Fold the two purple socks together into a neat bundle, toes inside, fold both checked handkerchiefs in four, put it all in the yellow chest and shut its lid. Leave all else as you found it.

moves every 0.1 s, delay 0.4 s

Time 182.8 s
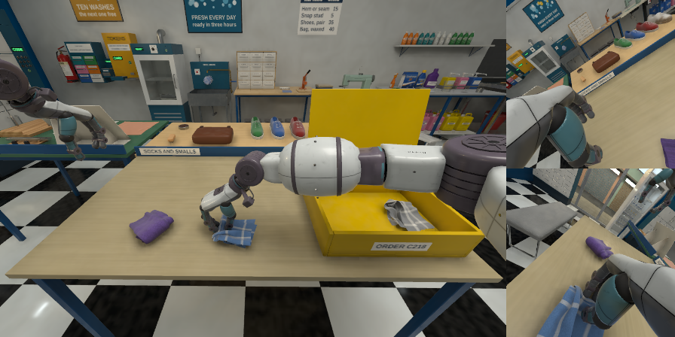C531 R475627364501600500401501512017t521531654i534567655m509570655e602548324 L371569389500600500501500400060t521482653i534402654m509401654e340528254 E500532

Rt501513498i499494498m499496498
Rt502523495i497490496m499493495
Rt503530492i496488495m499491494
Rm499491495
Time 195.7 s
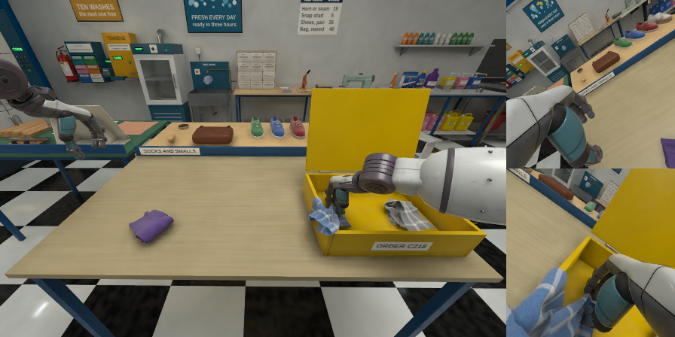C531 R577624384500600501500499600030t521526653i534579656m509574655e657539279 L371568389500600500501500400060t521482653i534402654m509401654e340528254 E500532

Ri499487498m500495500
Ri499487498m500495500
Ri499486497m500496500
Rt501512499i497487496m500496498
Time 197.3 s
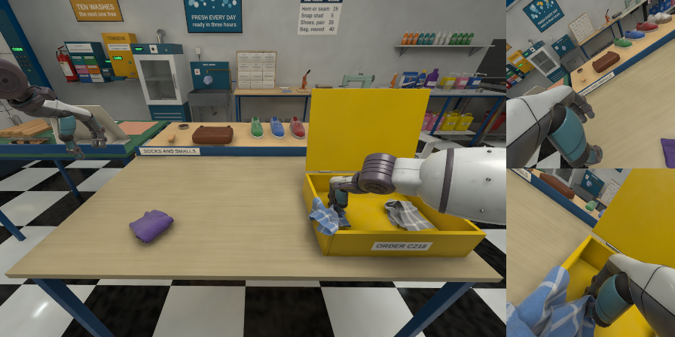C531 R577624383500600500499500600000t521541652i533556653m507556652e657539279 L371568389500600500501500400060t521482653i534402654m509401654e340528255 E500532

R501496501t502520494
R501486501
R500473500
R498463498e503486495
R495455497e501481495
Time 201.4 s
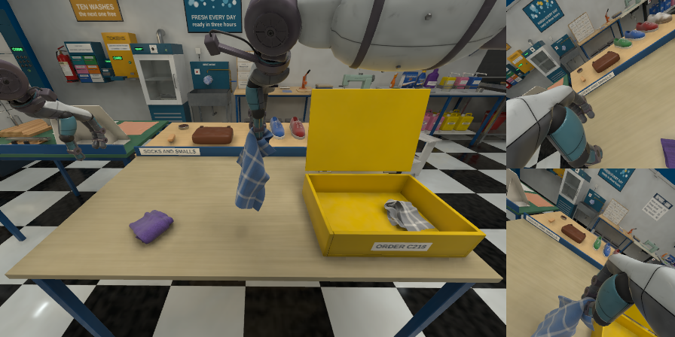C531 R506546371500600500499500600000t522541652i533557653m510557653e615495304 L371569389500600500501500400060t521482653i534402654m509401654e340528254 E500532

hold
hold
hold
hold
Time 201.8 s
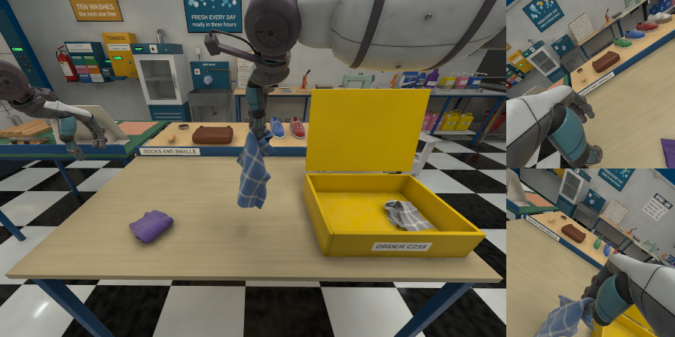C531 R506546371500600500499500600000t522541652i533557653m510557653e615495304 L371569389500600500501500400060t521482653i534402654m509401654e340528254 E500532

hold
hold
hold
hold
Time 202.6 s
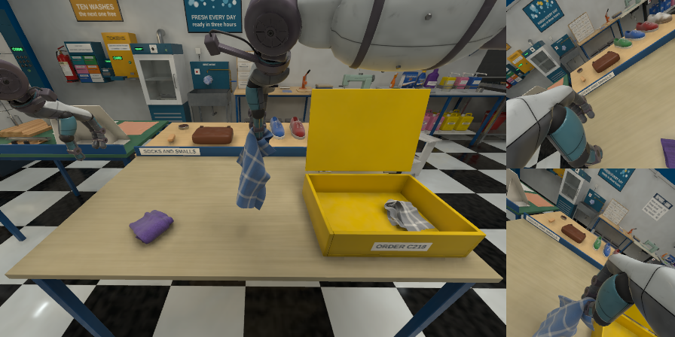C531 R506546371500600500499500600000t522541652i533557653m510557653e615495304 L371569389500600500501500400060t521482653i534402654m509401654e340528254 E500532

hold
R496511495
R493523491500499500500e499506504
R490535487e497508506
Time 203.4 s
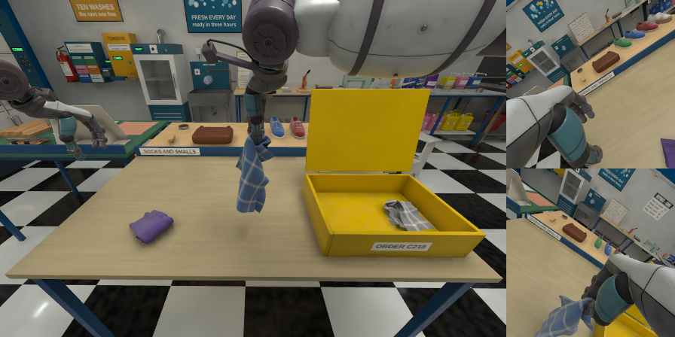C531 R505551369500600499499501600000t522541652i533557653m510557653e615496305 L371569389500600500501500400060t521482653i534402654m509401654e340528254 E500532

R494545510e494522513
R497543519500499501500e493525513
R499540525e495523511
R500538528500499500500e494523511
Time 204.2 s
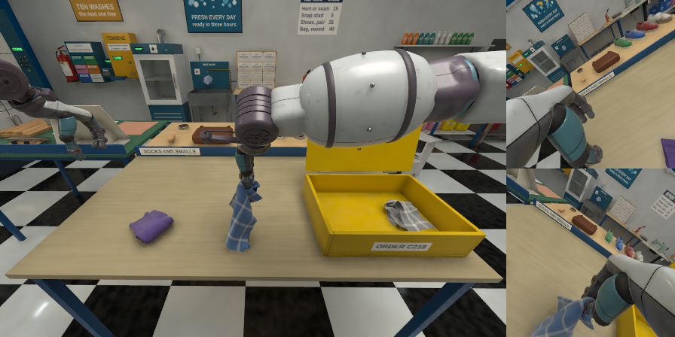C531 R498586371500600499496501600000t522541652i533557653m510557653e610511314 L371569389500600500501500400060t521482653i534402654m509401654e340528254 E500532

R500533535501499501500e490521509
R500531537501499501500e488520510
R500530538e486520509
R500527539501499500500e485521509
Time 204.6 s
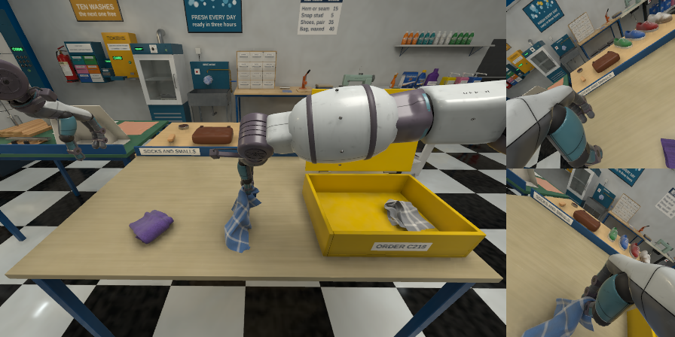C531 R498602383501600499494501600000t522541652i533557653m510557653e606520319 L371569389500600500501500400060t521482653i534402654m509401654e340528254 E500532

R500524538e485520508
R500519533501499501500e486517507
R500513526502499501500i497493497m498494496e489511505
R501507514t501512496i499502500m499503499
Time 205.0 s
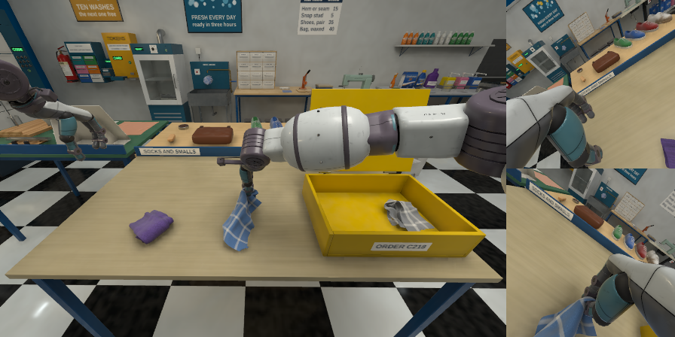C531 R498615398500600498492502600000t522541652i533556653m510557653e600529323 L371569389500600500501500400060t521482653i534402654m509401654e340528254 E500532

R500502505t500497500i502517503m500518502
Rt500487501i502528502m500528503
Rt500483502i500525501m500521501
Rt500489501m500515500
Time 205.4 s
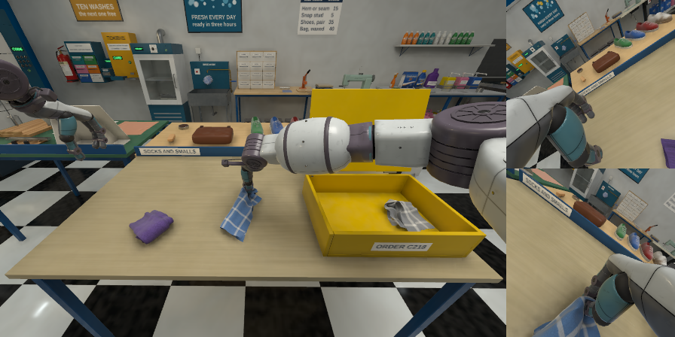C531 R498624412500600499491501600000t522542652i533557653m510557653e594536326 L371569389500600500501500400060t521482653i534402654m509401654e340528254 E500532

Ri499507499m500507500
hold
hold
hold
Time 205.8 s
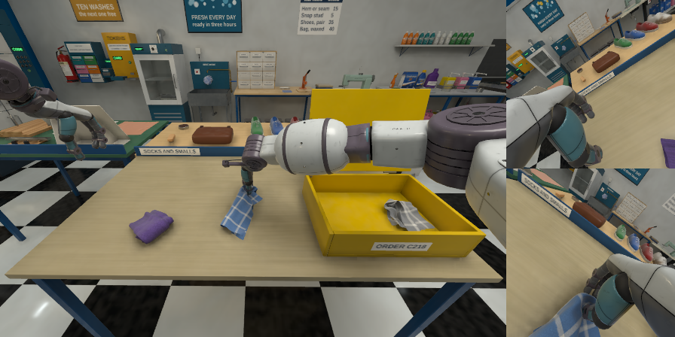C531 R498624413500600500491500600029t521532653i535581655m509582654e593536326 L371569389500600500501500400060t521482653i534402654m509401654e340528254 E500532

hold
hold
R501494507 L512502501500501500500t500495500i500503500m500503500
R503485512 L525505502500502500500t500493500i500505500m500504500
R506473510 L538507503500502500500m500504500
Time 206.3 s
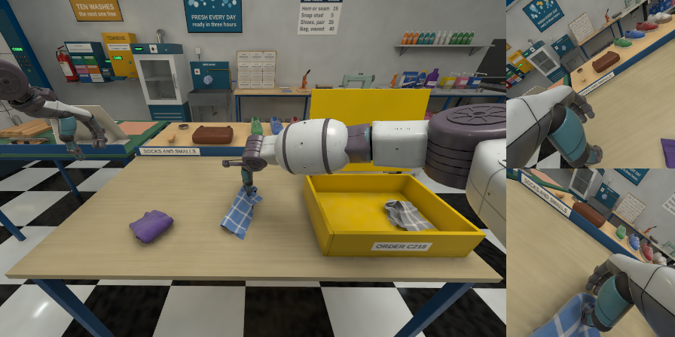C531 R498624413500600500491500600040t522528653i534588655m509588654e594536326 L371569389500600500501500400060t521482653i534402654m509401654e340528254 E500532

R512465502e511480494 L546508504500502500500i500505500m500504500
R522462492500500500500e523475489 L552509504500502500500t500502500i499500500m500500501
R532467483e533478484 L554509503500502500500t500496500i499502500m500502500e511494521
R539478478e541486480 L555512503500502500500t500501500i500501500m500501500e512495522
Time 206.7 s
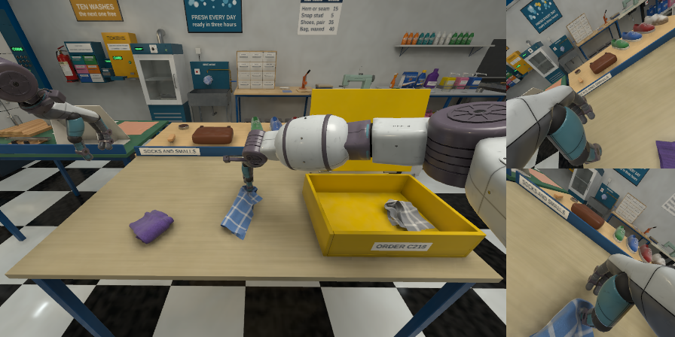C531 R499620416500600500491500600040t522528653i534588655m509588654e593536326 L377570390501600500500500400052t521477653i534405654m509404654e340528256 E500532

R540479478e542487477 L556508505501503500500t500499500i500501500e513491522
R539487477e539492478 L555512504t500492499i500504500m500505499e515493524
R535488480e535493478 L554510504500502500500t500500501i500500501m500501500
R528490484 L554510504500502499500t500495500i500503500m500503500
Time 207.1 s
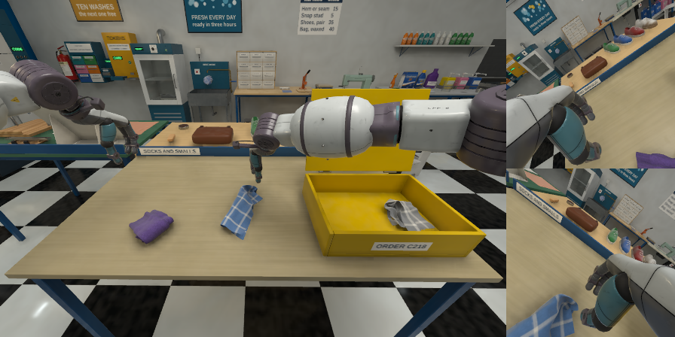C531 R511605411500600501491499600040t522528653i534588655m509588654e606526320 L402574392500600500497500400046t521475653i533408654m509407654e345526265 E500532

R521493488 L553513504500503499500t500504501i500499500m500499501
R511496494 L551518504
L548524503500502500500t500503500m500499500e521499527
L543529501500502500500
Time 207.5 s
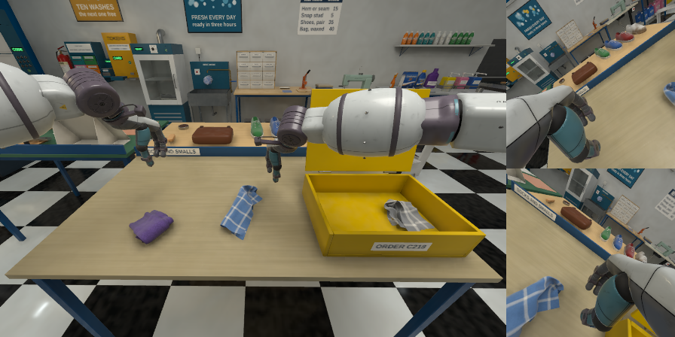C531 R524600403500600501491499600040t522528653i534588655m509588654e618523313 L421578394500600500494500400042t521472653i533410655m509410654e350523274 E500532

L536530500500503500500
L528526500
L520520500500502499500
L511510500
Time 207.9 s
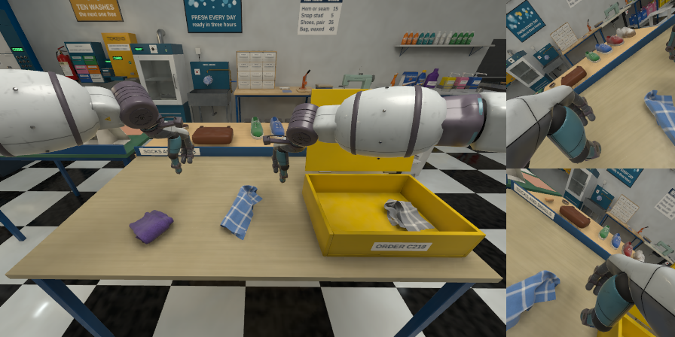C531 R528599401500600500491500600040t522528653i534588655m509588654e624523309 L442587395500600500491500400045t521474653i533410655m509409655e359523285 E500532

L503504499
hold
hold
hold
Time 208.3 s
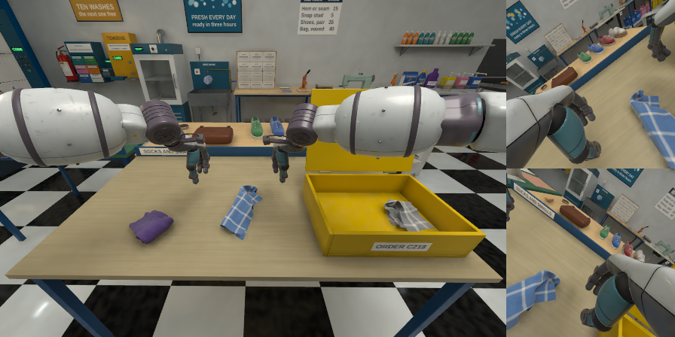C531 R528599401500600500491500600040t522528653i534588655m509588654e624523309 L453597395500600499488499401045t521474653i533409655m509409654e365526293 E500532

hold
R501500500
hold
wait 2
R492504501t500499500i500501500m500501500
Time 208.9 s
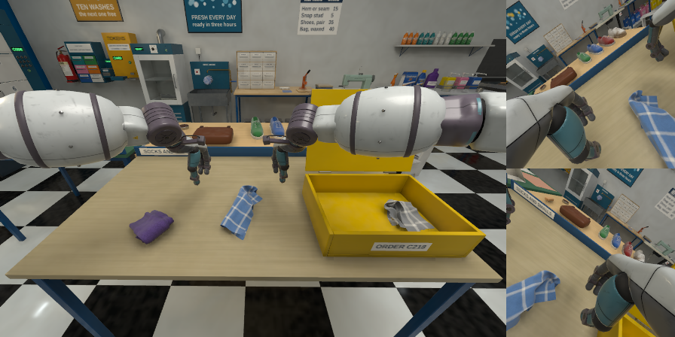C531 R528599401500600500491500600040t522528653i534588655m509588654e624523309 L453597395500600500488500401045t521474653i533409655m509409654e365526293 E500532

R482509502
R474513503e480504514
R470515504e476504516
R466517505e472507518
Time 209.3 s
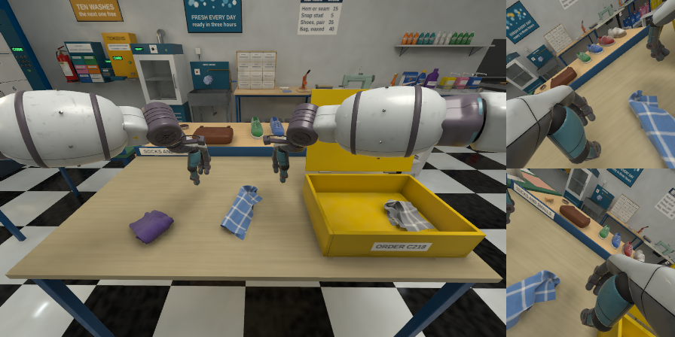C531 R527599401500600500491500600041t522528653i534588655m509589654e623523310 L453597395500600500488500401045t521474653i533409655m509409654e364526293 E500532

R464519505e471510518
R469527503e473513517 L500501500
R476531503e478515513
R487534502e486517509
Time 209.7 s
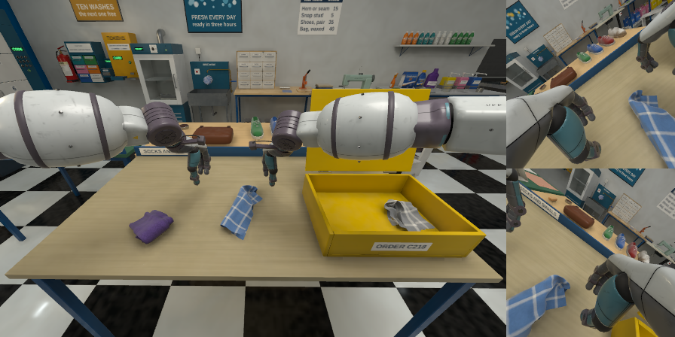C531 R517605402500600500491500600042t521527653i534589655m509589654e617525314 L453597395500600500488500401045t521474653i533409655m509409654e365527293 E500532

R496533501e494519505
R501528500e497515503
R500522500
R500517500
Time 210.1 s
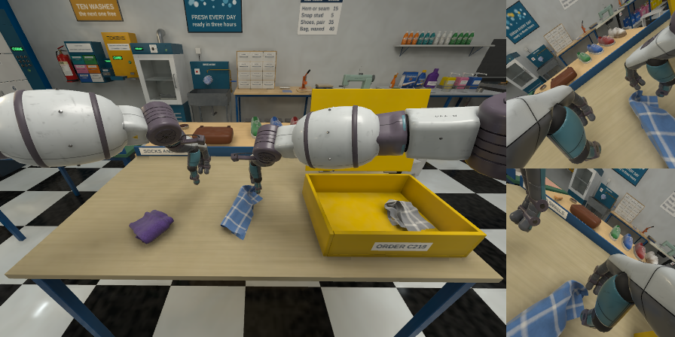C531 R505615404500600499491501600042t522527653i534589655m509589654e605529321 L453596395500600500488500401045t521474653i533409655m509409654e365526293 E500532

R500512500
R500506500
hold
Rt500503500i500498500m500496500
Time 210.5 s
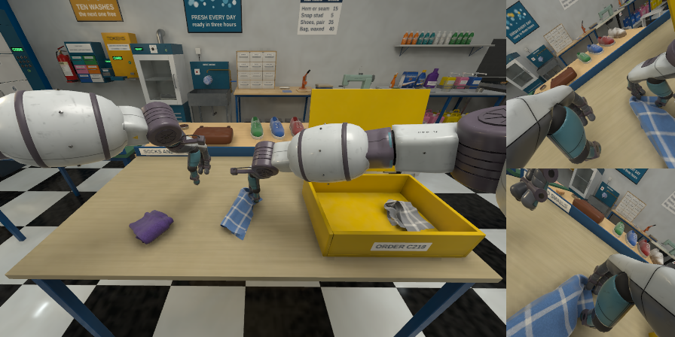C531 R505627404500600500491500600042t522527653i534589655m509589654e603536323 L453597395500600500488500401045t521474653i533409655m509409654e364526293 E500532

Rt500504500i500496500m500495500
Rm500495500
Rt500504500i500496500m500495500
Rt500504500i500496500m500495500
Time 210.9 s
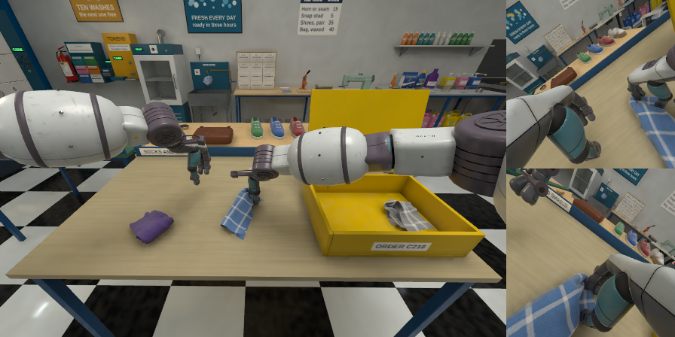C531 R505628404500600501491499600041t521527653i533588654m509588654e603538323 L453597395500600500488500401045t521474653i533409655m509409654e365526293 E500532

Rt500504500m500495500
Rt500505500i500496500m500495500
Rt500505500i500496500m500495500
Rt500506500i500496500m500495500
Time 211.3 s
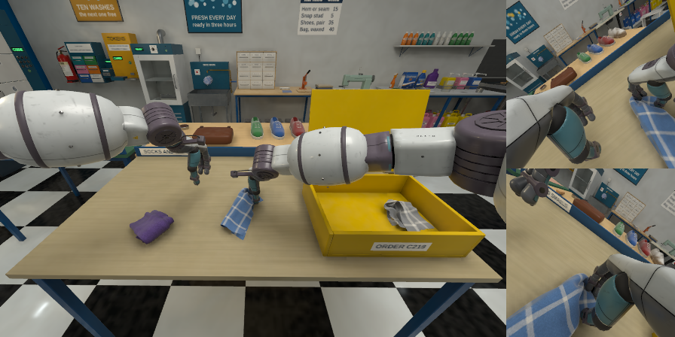C531 R505628404500600500491500600034t521530653i533585654m509582655e603538323 L453597395501600500488500401045t521474653i533409655m509409654e365526293 E500532

Rt500506500i500496500m500495500
Rt500507500i500496501m500495500
Rt500508499i500496500m500495500
Rt500508499i500495500m500494500
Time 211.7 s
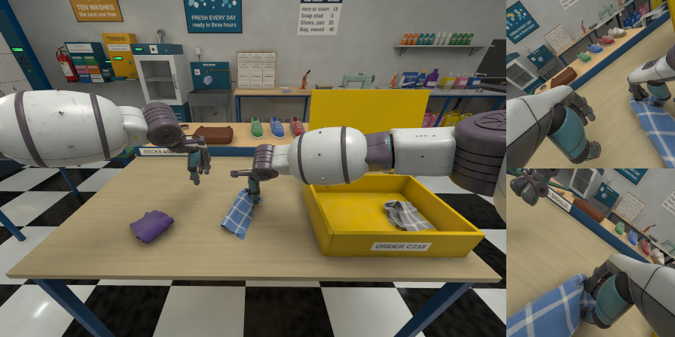C531 R505628404500600500491500600025t521533654i533581654m509575655e603538323 L453597395501600500488500401045t521474653i533409655m509409654e365526293 E500532

Rt500506500i500494500m500494500
Rt500505500i501500500m500494500
Rt500505500i500502500m500494500
Rt500506500
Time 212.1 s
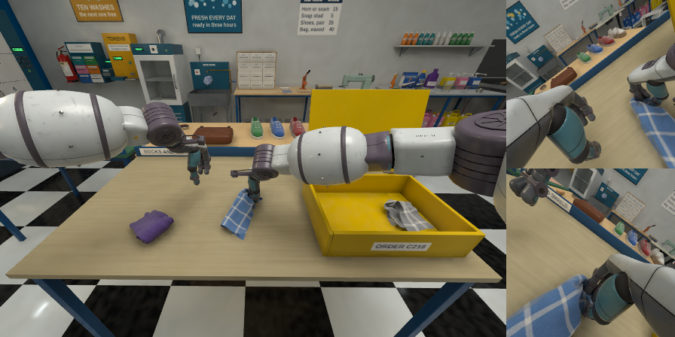C531 R505628405500600500491500600014t521539653i533577655m509570655e603537323 L453597395501600500488500401045t521474653i533409655m509409654e365526293 E500532

Rt500506500
Rt500507499
hold
Rt501512496i499495499m499494497
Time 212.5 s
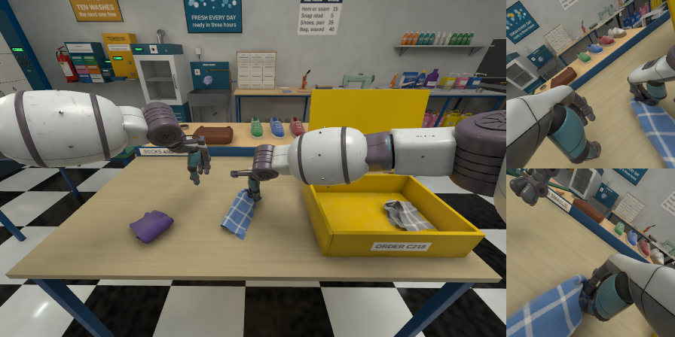C531 R505628404500600501491499600004t521545654i534576655m510562655e603538323 L453597395500600500488500401045t521474653i533409655m509409654e365526293 E500532

Rt502521492i499491497m498490494
Rt503527489i498488496m498487492
Rm498487493
hold
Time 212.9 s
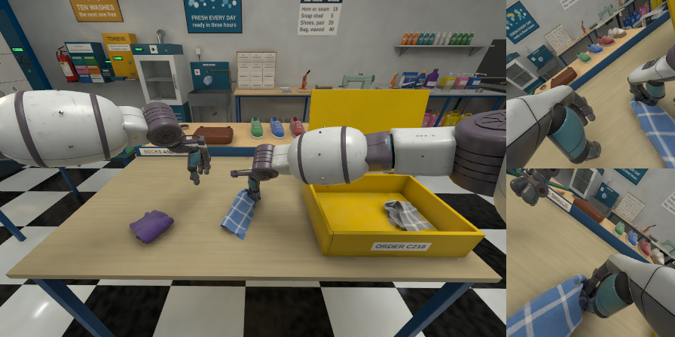C531 R505628404500600500491500600003t521546654i534576655m510563656e603537323 L453597395500600500488500401045t521474653i533409655m509409654e365526293 E500532

hold
hold
hold
R501496500
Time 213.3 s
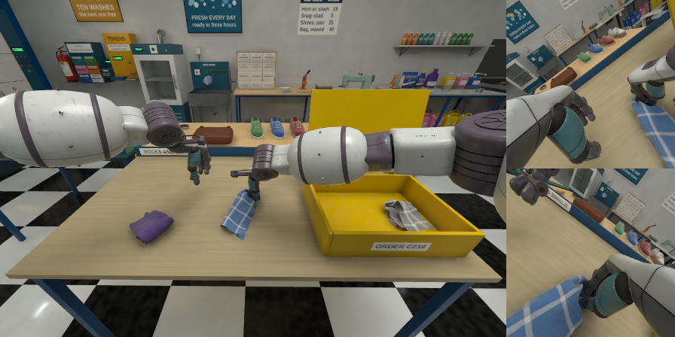C531 R505628404500600500491500600000t524550653i533570653m511562655e603537323 L453597395500600500488500401045t521474653i533409655m509409654e365526293 E500532

R501486500
R500471500e503482497
R500460498e503475496
R500451496e506473495
R501449492e506473493
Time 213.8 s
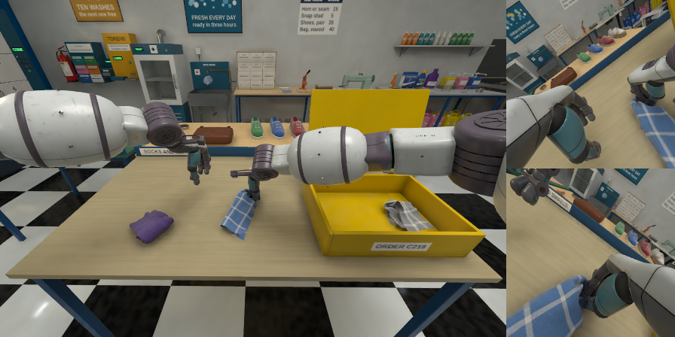C531 R505628404500600500491500600000t524550653i532569653m510563655e603537323 L453597395501600500488500401045t521474653i533409655m509409654e365526293 E500532

R501448488e508472491
R501449485e510472489
R501449483e509474489
R502448481e509473488
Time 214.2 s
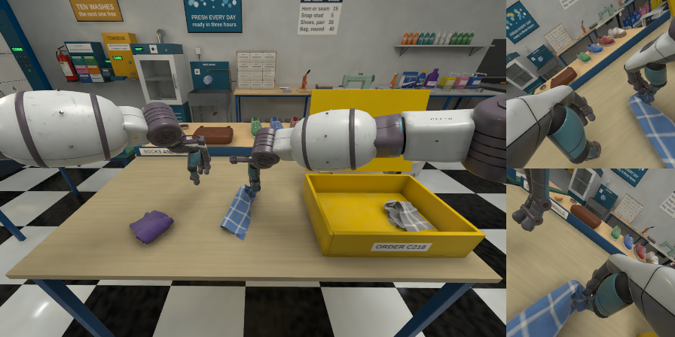C531 R505613404500600500491500600000t524550653i532569653m510563655e605529321 L453597395501600500488500401045t521474653i533409655m509409654e365526293 E500532

R501449480e507473488
R502450480e507473487
R501450480e506474487
R502449480e506476487
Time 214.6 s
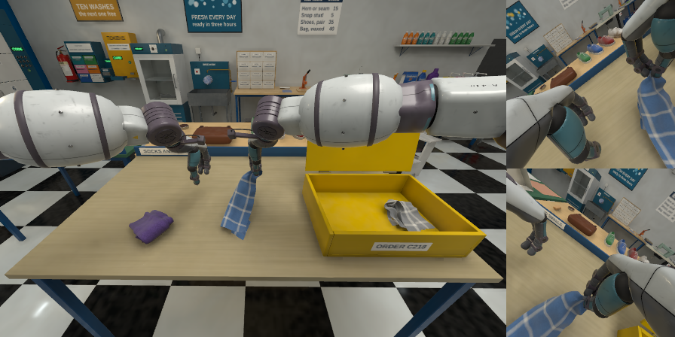C531 R506591398500600500491499600000t524550653i532569653m510563655e609517317 L453596395501600500488500401045t521474653i533409655m509409654e365526293 E500532

R501451477e506478487
R502453474e507477485
R503457468e508478484
R503461464e509479483
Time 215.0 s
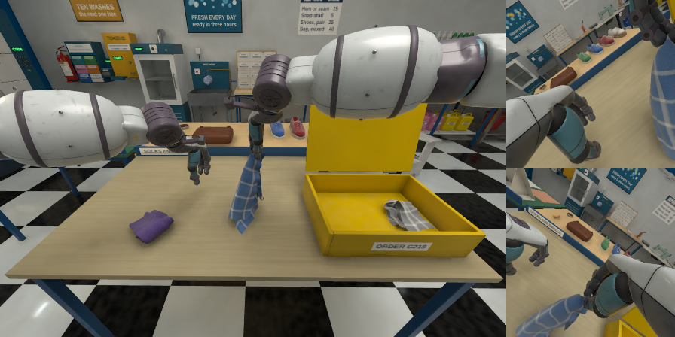C531 R506570389500600501491499600000t524550653i532569653m510563655e613506311 L453597395501600500488500401045t521474653i533409655m509409654e365526293 E500532

R503468462e510491488
R503472464e511500492
R503480470
R502485478
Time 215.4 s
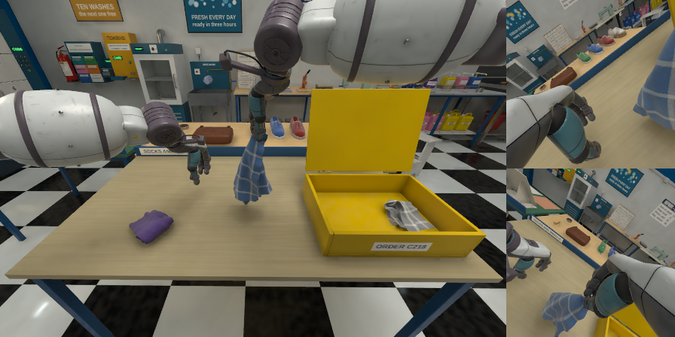C531 R507550379500600501490499600000t524550653i532569653m510563655e616497305 L453597395501600500488500401045t521474653i533409655m509409654e365526293 E500532

R501492488
R500497496
hold
hold
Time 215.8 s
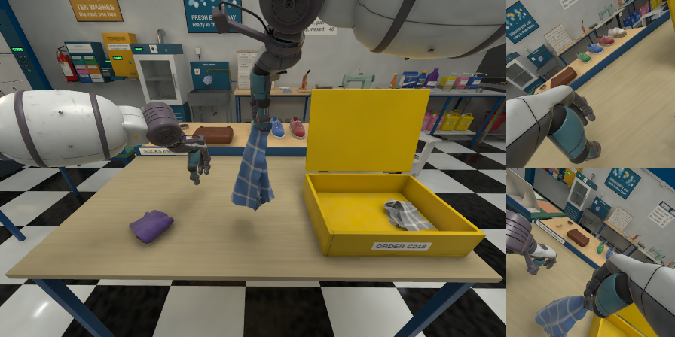C531 R509538364500600501490499600000t524550653i532569653m510563655e621495300 L453596395501600500488500401045t521474653i533409655m509409654e364526293 E500532

hold
hold
hold
hold
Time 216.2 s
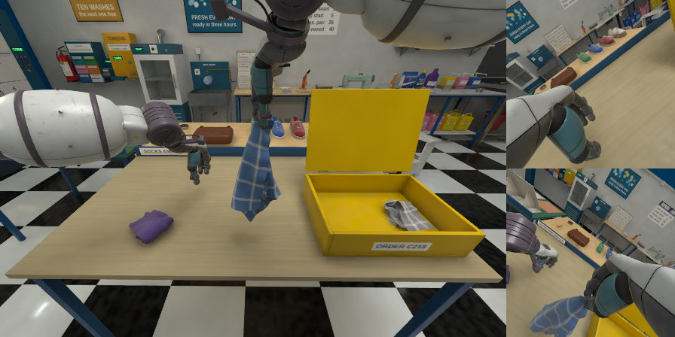C531 R509536361500600500490500600000t524550653i532569653m510563655e621494299 L453596395501600500488500401045t521474653i533409655m509409654e365526293 E500532

hold
hold
hold
hold
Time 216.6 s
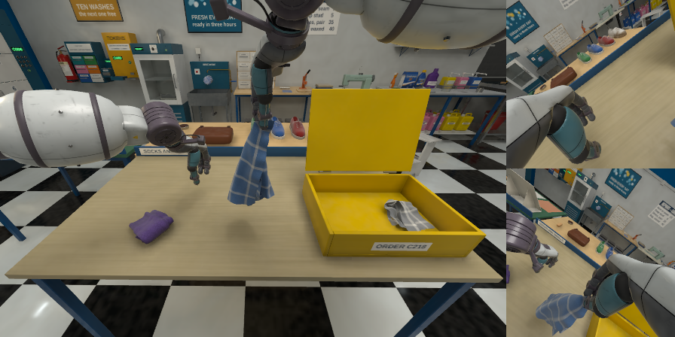C531 R509536361500600500490500600000t524550653i532569653m510563655e621494299 L453596395501600500488500401045t521474653i533409655m509409654e365526293 E500532

hold
hold
hold
hold
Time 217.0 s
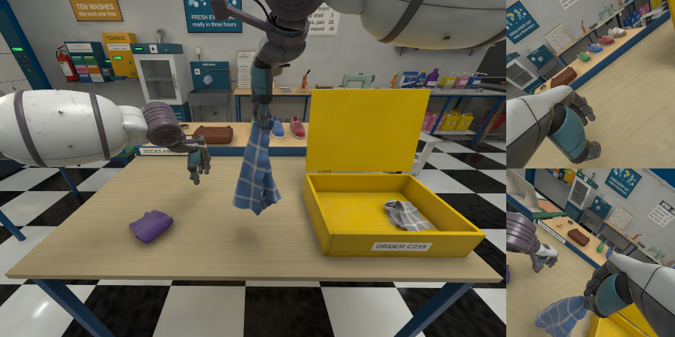C531 R509536361500600500490500600000t524550653i532569653m510563655e621494299 L453596395501600500488500401045t521474653i533409655m509409654e365526293 E500532

hold
hold
hold
hold
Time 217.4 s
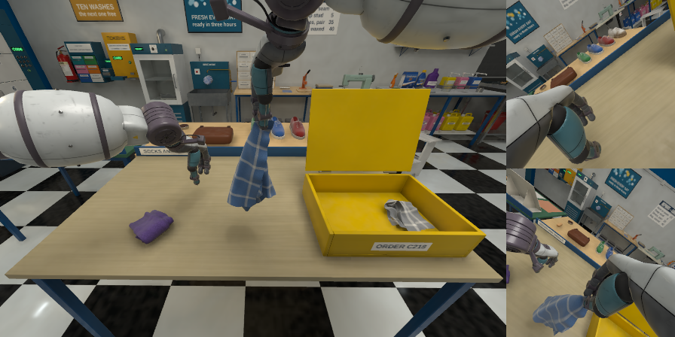C531 R509536361500600500490500600000t524550653i532569653m510563655e621494299 L453596395501600500488500401045t521474653i533409655m509409654e365526293 E500532

hold
hold
hold
hold
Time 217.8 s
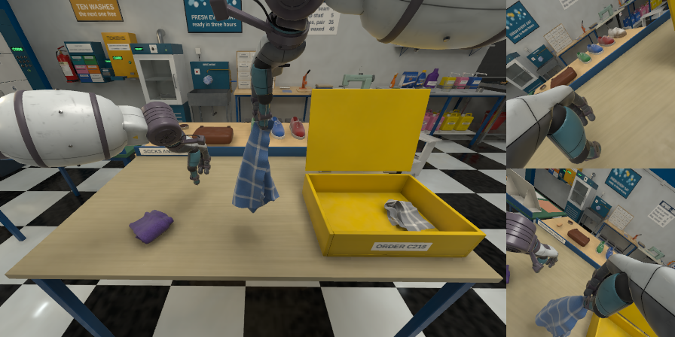C531 R509536361500600500490500600000t524550653i532569653m510563655e621494299 L453596395501600500488500401045t521474653i533409655m509409654e365526293 E500532

hold
hold
hold
hold
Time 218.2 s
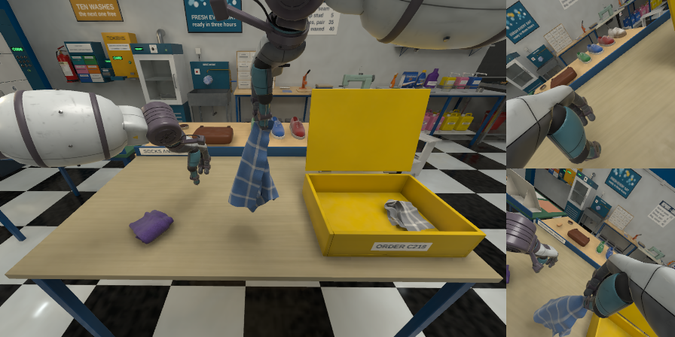C531 R509536361500600500490500600000t524550653i532569653m510563655e621494299 L453596395501600500488500401045t521474653i533409655m509409654e365526293 E500532

hold
hold
hold
hold
